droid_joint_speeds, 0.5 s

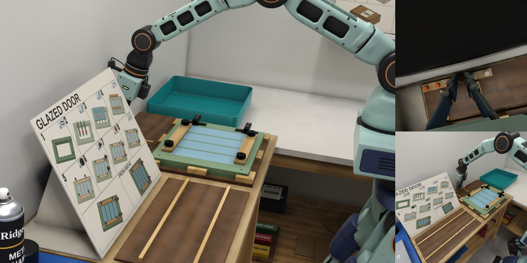R joints -2 59 -2 66 3 39 -1, 739 8 883, 28 0 -96, 1 -100 0, 21. Torso joints 393. Base. Camera 198 1592 1534, 18 -92 -35, -97 -22 9

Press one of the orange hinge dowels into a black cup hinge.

[0.00, 0.01, 0.00, 0.00, 0.00, 0.00, 0.00, 0.99, 0.000, 0.000, 0.000, 0.000]
